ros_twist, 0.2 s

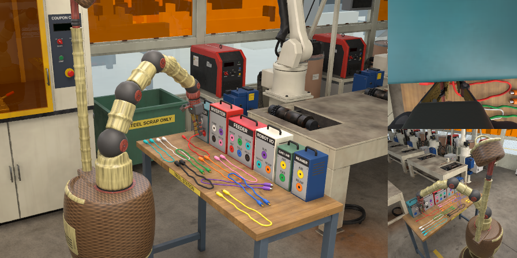R 678 352 67, 18 0 -98, -1 -100 0, 14. Base. Camera -619 -1742 958, 49 81 -34, 86 -51 1

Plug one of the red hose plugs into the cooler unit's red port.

twist: {linear: {x: -0.056, y: -0.014, z: -0.037}, angular: {x: -0.04, y: 0.18, z: 0.00}}
gripper: {position: 0.027}
cmd_vel: {linear: {x: 0.004, y: 0.001}, angular: {z: -0.01}}
